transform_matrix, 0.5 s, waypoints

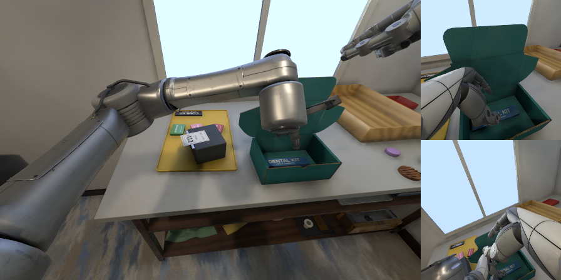R 469 -253 383, 39 66 -64, 86 -50 0, 12, tips 15 30 134, 16 71 135, 7 47 80, -11 44 72. L 526 -246 134, 5 -53 -85, -100 -8 -1, 31, tips 13 -18 134, 16 -83 136, 7 -47 80, -11 -43 71. Base. Head 0 40. Camera 139 -4 455, 76 0 -65, 0 -100 0
right matrix: 0.321 0.864 0.387 0.469 0.554 -0.503 0.663 -0.253 0.768 0.001 -0.640 0.383; gripper: 0.012; thumb: 0.015 0.030 0.134; index: 0.016 0.071 0.135; middle: 0.007 0.047 0.080; ring: -0.011 0.044 0.072
left matrix: 0.066 -0.997 0.048 0.526 -0.846 -0.082 -0.526 -0.246 0.528 -0.006 -0.849 0.134; gripper: 0.031; thumb: 0.013 -0.018 0.134; index: 0.016 -0.083 0.136; middle: 0.007 -0.047 0.080; ring: -0.011 -0.043 0.071
base: 0.000 0.000 0.000
head: -0.001 0.702

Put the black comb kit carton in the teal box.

right matrix: 0.322 0.864 0.387 0.470 0.555 -0.504 0.662 -0.252 0.767 0.002 -0.641 0.383; gripper: 0.013; thumb: 0.016 0.030 0.134; index: 0.016 0.071 0.136; ring: -0.011 0.044 0.071
left matrix: 0.035 -0.999 0.012 0.518 -0.846 -0.036 -0.532 -0.105 0.532 0.009 -0.846 0.135; thumb: 0.014 -0.018 0.134; index: 0.017 -0.082 0.136
head: 0.001 0.699
